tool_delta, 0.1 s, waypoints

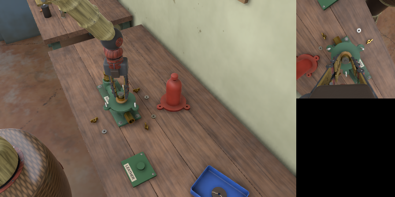R -149 770 778, 0 100 0, -100 0 2, 35. Camera 902, -3 72 69, 100 3 0

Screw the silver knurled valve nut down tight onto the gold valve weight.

R500501501500500417500
